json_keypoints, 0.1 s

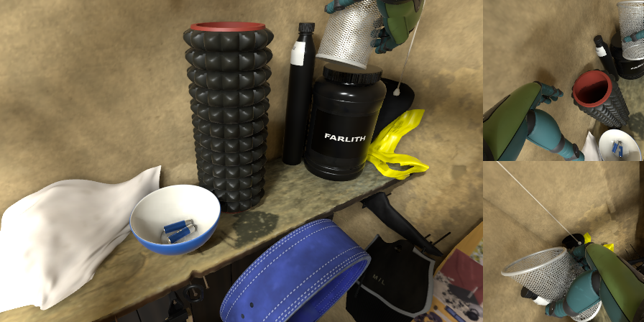R 660 9 348, 73 60 -34, 52 -80 -29, 83, tips 15 0 125, 21 99 126, 4 97 125, -13 97 122, -27 96 106. L 473 245 433, 0 0 -100, -99 -16 0, 96, tips 15 12 123, 21 -106 124, 4 -106 125, -13 -107 122, -28 -104 102. Camera 135 29 374, 81 27 -52, 32 -95 0
{"right": {"points": [572.7, -62.8, 389.3, 633.1, 49.9, 363.4, 686.7, -32.4, 333.5], "thumb": [15.4, 0.2, 124.9], "index": [21.2, 98.6, 126.1], "middle": [4.0, 97.0, 125.3], "ring": [-12.6, 97.2, 121.9], "little": [-27.4, 96.3, 106.4]}, "left": {"points": [473.2, 245.3, 552.6, 416.0, 236.0, 432.5, 530.5, 254.6, 432.6], "thumb": [15.0, 12.0, 123.1], "index": [21.1, -105.6, 124.2], "middle": [3.9, -106.2, 125.3], "ring": [-12.6, -106.9, 121.5], "little": [-28.1, -104.4, 102.2]}}

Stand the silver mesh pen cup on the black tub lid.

{"right": {"points": [611.3, -64.8, 391.5, 679.6, 39.4, 363.0, 727.6, -32.8, 349.2], "thumb": [16.0, 28.1, 123.9], "index": [21.1, 86.8, 128.2], "middle": [4.0, 90.1, 125.4], "ring": [-12.2, 91.1, 122.6], "little": [-27.3, 96.4, 106.7]}, "left": {"points": [473.1, 245.3, 552.6, 415.8, 236.0, 432.6, 530.3, 254.5, 432.6]}}
